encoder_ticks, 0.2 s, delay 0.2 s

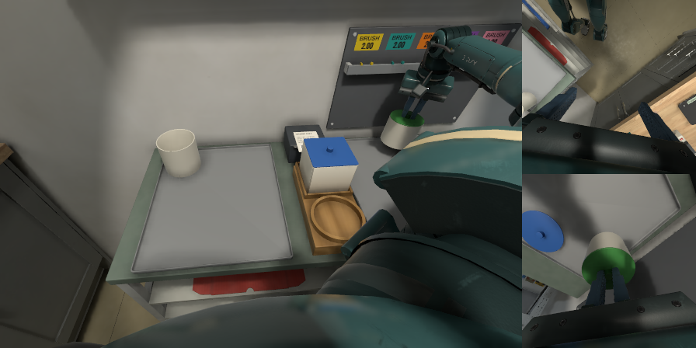R joints 89 95 -90 55 -95 77 -152, 278 -793 1005, 9 -21 -97, 93 38 0, 14. L joints 151 58 -112 108 -51 110 -129, 331 278 1273, 0 0 -100, 0 100 0, 110. Torso joints 440. Base. Head -40 45. Camera 91 -53 1370, 54 -46 -71, -65 -76 0
3055,3127,1020,2669,968,2924,323,14,3766,2713,773,3279,1469,3298,576,110,440,0,0,2048,1590,2561

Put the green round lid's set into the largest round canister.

3087,3134,1111,2738,898,3026,347,0,3766,2714,773,3279,1469,3298,576,110,440,0,0,2048,1590,2561
